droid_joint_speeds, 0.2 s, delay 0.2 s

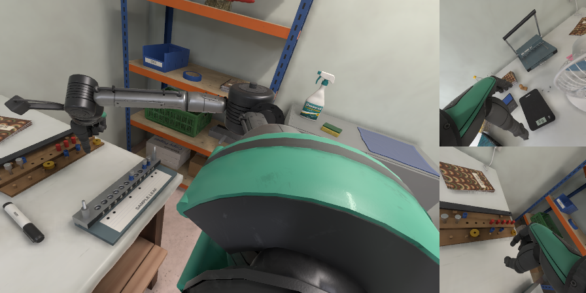R joints 97 78 -90 106 48 -74 78, 557 -441 842, 2 -4 -100, 74 -68 5, 15, tips 15 26 125, 15 68 125, 7 43 74, -10 40 66, -22 39 59. L joints 103 53 -45 106 73 -108 41, 516 242 1132, 0 0 -100, -100 0 0, 96, tips 15 12 123, 21 -106 124, 4 -106 125, -13 -107 122, -28 -104 102. Torso joints 166. Base. Head -72 30. Camera 128 -86 1227, 15 -82 -55, -93 -31 21

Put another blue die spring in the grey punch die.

[-0.03, -0.58, 0.05, -0.67, -0.01, -0.42, 0.44, 0.85, 0.000, 0.000, 0.000, 0.000, 0.000, 0.000, 0.000, 0.000, 0.000, 0.000, 0.000, 0.000, 0.000, 0.000, 0.000, 0.00, 0.00, 0.00, 0.00, 0.00, 0.00, 0.00, 0.00, 0.000, 0.000, 0.000, 0.000, 0.000, 0.000, 0.000, 0.000, 0.000, 0.000, 0.000, 0.000, 0.000, 0.000, 0.000, 0.000, 0.000, 0.000, 0.00, 0.00, 0.00]
